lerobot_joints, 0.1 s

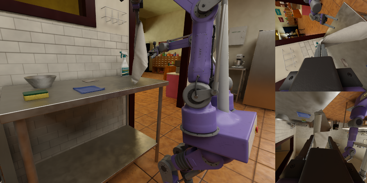R joints 11 24 86 66 115 69, 453 -71 1110, -32 90 -31, -94 -33 0, 50. L joints 18 -6 40 61 67 -173, 408 102 1348, 53 -65 -55, -39 38 -84, 2. Torso joints 236. Camera -283 774 1102, 69 -68 -25, -70 -71 2
{"right_j1.pos": 11.1, "right_j2.pos": 24.3, "right_j3.pos": 85.9, "right_j4.pos": 66.3, "right_j5.pos": 115.2, "right_j6.pos": 69.3, "right_grip.pos": 63, "left_j1.pos": 17.6, "left_j2.pos": -6.5, "left_j3.pos": 40.3, "left_j4.pos": 60.9, "left_j5.pos": 67.1, "left_j6.pos": -172.5, "left_grip.pos": 2, "t1.pos": 236.3}

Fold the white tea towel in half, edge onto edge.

{"right_j1.pos": 11.1, "right_j2.pos": 24.3, "right_j3.pos": 85.9, "right_j4.pos": 66.3, "right_j5.pos": 115.2, "right_j6.pos": 69.3, "right_grip.pos": 63, "left_j1.pos": 17.6, "left_j2.pos": -6.5, "left_j3.pos": 40.3, "left_j4.pos": 60.9, "left_j5.pos": 67.2, "left_j6.pos": -172.6, "left_grip.pos": 0, "t1.pos": 236.3}
